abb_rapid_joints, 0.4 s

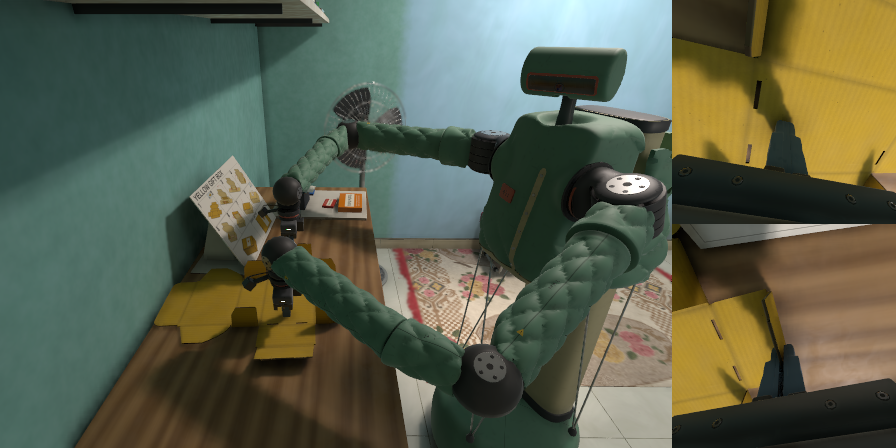R joints 90 53 -98 106 88 -82 67, 758 -281 49, 0 0 -100, -24 -97 0, 2. L joints 69 24 -71 89 78 -90 47, 822 -22 15, -5 -20 -98, -24 -95 21, 0. Torso joints 585. Base. Camera 939 815 689, -26 -86 -44, -96 29 0
T_ROB_R: MoveAbsJ [90.0,53.3,-97.5,106.4,87.5,-82.5,67.2], vmax, fine, tool0;
T_ROB_R: g_MoveTo 2.2;
T_ROB_L: MoveAbsJ [68.7,24.3,-71.1,89.2,78.3,-90.0,46.6], vmax, fine, tool0;
T_ROB_L: g_MoveTo 0.0;
Set_torso [584.7];
Set_base [0.0,0.0,0.0];

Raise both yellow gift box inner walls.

T_ROB_R: MoveAbsJ [93.4,51.1,-96.0,106.1,90.9,-85.7,69.0], vmax, fine, tool0;
T_ROB_R: g_MoveTo 0.2;
T_ROB_L: MoveAbsJ [68.5,24.4,-71.3,89.1,78.3,-89.9,46.5], vmax, fine, tool0;
Set_torso [583.2];
